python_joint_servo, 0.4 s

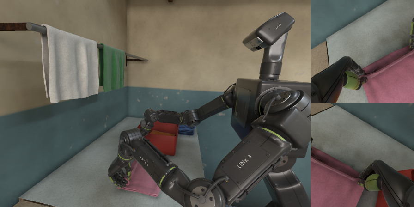R joints 49 15 -50 78 39 -82 47, 547 -49 36, -31 18 -93, 95 2 -31, 0, tips 15 42 125, 21 54 127, 2 47 125, -13 47 122, -28 49 110. L joints 42 26 -39 85 41 -83 39, 539 153 36, -30 -20 -93, -95 -2 31, 0, tips 18 -40 124, 22 -51 126, 6 -47 125, -12 -47 122, -28 -49 109. Torso joints 477. Base. Camera 300 682 487, 23 -95 -21, -97 -24 4
right.servo_j([0.860, 0.270, -0.879, 1.359, 0.676, -1.423, 0.819])
right.gripper.move(0.000)
right.move_thumb(0.015, 0.042, 0.125)
right.move_index(0.021, 0.054, 0.127)
right.move_middle(0.002, 0.047, 0.125)
right.move_ring(-0.013, 0.047, 0.122)
right.move_little(-0.028, 0.049, 0.110)
left.servo_j([0.735, 0.461, -0.686, 1.481, 0.723, -1.454, 0.684])
left.gripper.move(0.000)
left.move_thumb(0.018, -0.040, 0.124)
left.move_index(0.022, -0.051, 0.126)
left.move_middle(0.006, -0.047, 0.125)
left.move_ring(-0.012, -0.047, 0.122)
left.move_little(-0.028, -0.049, 0.109)
torso.move(0.477)
base.move(0.000, 0.000, 0.000)

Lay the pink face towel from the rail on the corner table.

right.servo_j([0.830, 0.288, -0.888, 1.398, 0.620, -1.363, 0.837])
right.gripper.move(0.019)
right.move_thumb(0.015, 0.027, 0.124)
right.move_index(0.021, 0.068, 0.126)
right.move_middle(0.004, 0.069, 0.125)
right.move_ring(-0.013, 0.066, 0.122)
right.move_little(-0.029, 0.070, 0.110)
left.servo_j([0.698, 0.476, -0.686, 1.521, 0.676, -1.383, 0.695])
left.gripper.move(0.018)
left.move_thumb(0.015, -0.026, 0.124)
left.move_index(0.021, -0.067, 0.127)
left.move_middle(0.004, -0.065, 0.126)
left.move_ring(-0.013, -0.068, 0.123)
left.move_little(-0.029, -0.070, 0.110)
